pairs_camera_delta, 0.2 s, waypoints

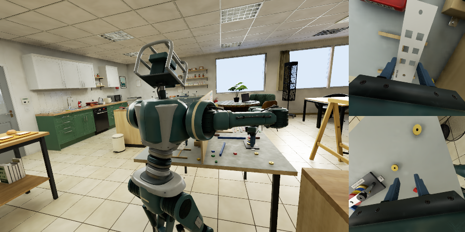R 516 181 1015, 6 98 18, -59 18 -79, 38. L 58 207 1147, 7 98 19, 96 -1 -29, 53. Base. Camera 492, -7 -98 -19

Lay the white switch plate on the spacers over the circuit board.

R: position x=+30 y=+19 z=+22 rotation rx=+0.3 ry=+0.0 rz=-0.4 | L: position x=-18 y=-15 z=+52 rotation rx=+0.1 ry=+0.0 rz=+0.1 grip=-10 | base forward=+0 left=+0 turn_left=+0.0
